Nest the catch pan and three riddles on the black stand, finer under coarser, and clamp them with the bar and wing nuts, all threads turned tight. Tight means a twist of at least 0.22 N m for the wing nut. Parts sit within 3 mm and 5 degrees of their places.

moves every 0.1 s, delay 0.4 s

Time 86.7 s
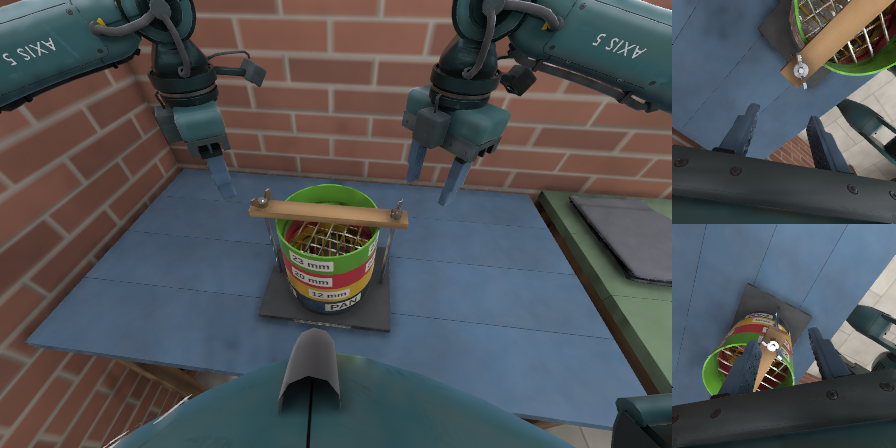C546 R534564327500600501555501417054e600527300 L452565332501600500543500410054e393527292 E496546

R514500499 L486499497
hold
R500500500
hold
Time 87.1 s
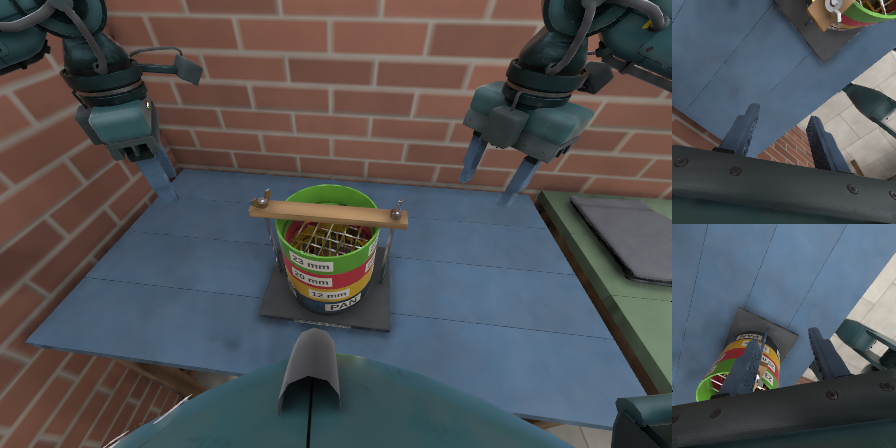C546 R551562325500600501555501417054e613529288 L436563328501600500543500410054e381527280 E496546

hold
hold
hold
hold
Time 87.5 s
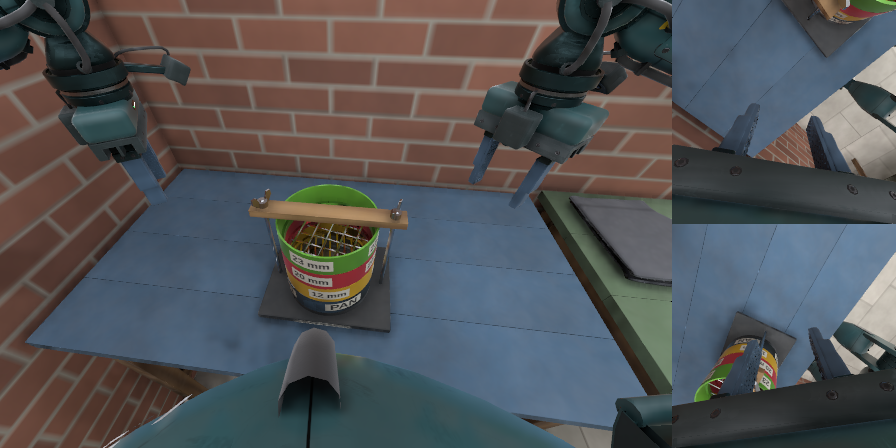C546 R554563324500600501555501416054e615530285 L433563327501600500543500410054e379528278 E496546

hold
hold
hold
hold
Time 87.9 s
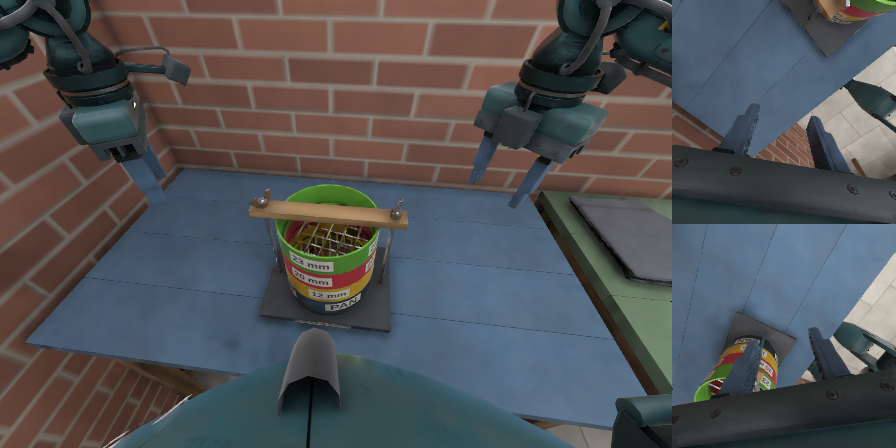C546 R554563324501600501555500416054e615530285 L433563327501600500543500410054e379528278 E496546

hold
hold
hold
hold
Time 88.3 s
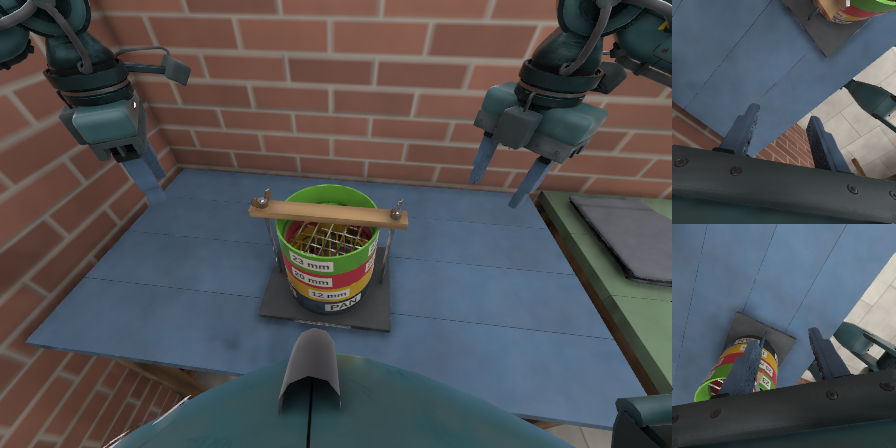C546 R554563324501600501555500416054e615530286 L433563327501600500543500410054e379528278 E496546

done
